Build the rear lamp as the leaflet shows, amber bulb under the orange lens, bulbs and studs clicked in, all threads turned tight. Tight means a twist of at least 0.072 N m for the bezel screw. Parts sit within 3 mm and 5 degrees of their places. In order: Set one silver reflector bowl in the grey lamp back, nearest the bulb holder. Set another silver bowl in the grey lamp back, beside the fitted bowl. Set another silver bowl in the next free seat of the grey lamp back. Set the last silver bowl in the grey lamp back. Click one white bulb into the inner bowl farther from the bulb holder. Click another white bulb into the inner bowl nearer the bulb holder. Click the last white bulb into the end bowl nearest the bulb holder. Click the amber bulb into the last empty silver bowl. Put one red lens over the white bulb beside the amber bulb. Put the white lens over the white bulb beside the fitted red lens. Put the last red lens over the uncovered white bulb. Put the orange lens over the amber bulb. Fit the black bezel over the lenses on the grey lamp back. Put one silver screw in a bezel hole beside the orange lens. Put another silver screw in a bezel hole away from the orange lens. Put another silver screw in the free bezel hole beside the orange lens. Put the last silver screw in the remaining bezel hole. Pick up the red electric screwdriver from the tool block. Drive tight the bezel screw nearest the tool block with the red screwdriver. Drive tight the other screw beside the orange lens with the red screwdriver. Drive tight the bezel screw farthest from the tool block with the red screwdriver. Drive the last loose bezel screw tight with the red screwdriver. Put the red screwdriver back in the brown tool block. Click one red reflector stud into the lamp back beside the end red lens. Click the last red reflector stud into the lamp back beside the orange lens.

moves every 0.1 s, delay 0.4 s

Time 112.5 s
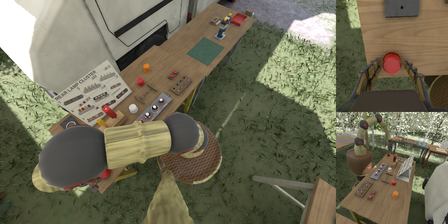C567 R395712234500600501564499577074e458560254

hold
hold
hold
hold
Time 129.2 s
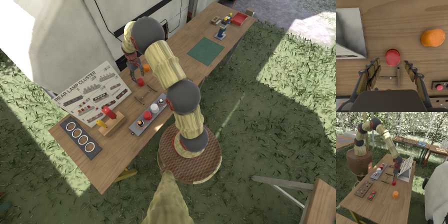C567 R438701412500600500564500577074e484566343

R500516504
R501521503
R501519502
R501515499
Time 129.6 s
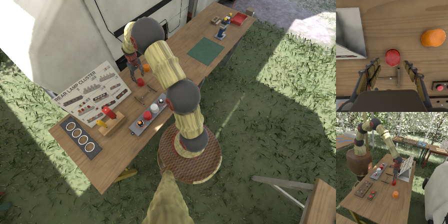C567 R438701412500600500564500577074e484566343

R502510498
R501504499
hold
hold
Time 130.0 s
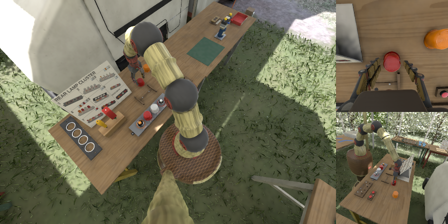C567 R438710414500600500564500577074e482572346

R501498499500500500478
hold
hold
hold
hold
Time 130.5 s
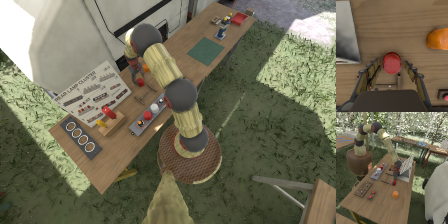C567 R437712414500600500564500577074e481573347

R501499500
hold
hold
R501487499
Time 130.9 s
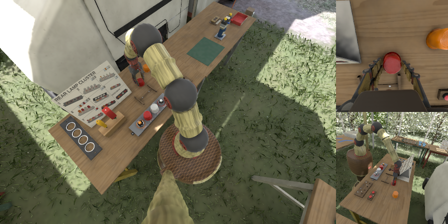C567 R437712413500600500564500577057e481573347

R503474498
R507461493
R515458485
R523461476
R531469469
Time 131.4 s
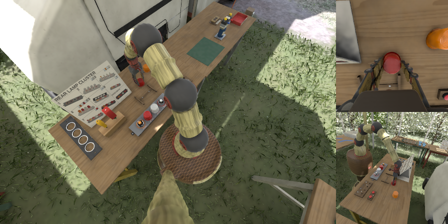C567 R438711413500600500564500577055e481573346

R535480464
R537487463
R537493461
R537495461
